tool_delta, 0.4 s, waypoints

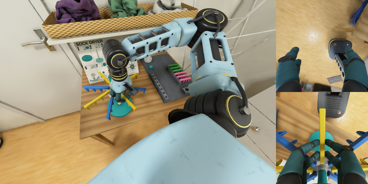R -70 377 246, -2 100 -1, -72 -2 -69, 10, tips 18 -12 131, 19 14 131, -19 13 131, -19 -12 131. L -483 336 -68, 0 100 0, 79 0 62, 112, tips 19 66 131, 19 -66 131, -19 -66 131, -19 66 131. Base. Head -38 54. Camera 572, 0 81 59, 100 0 0

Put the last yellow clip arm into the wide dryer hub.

R500501489500500500519t500490500i500508500m500509500r500491500 L500500500 B500500500
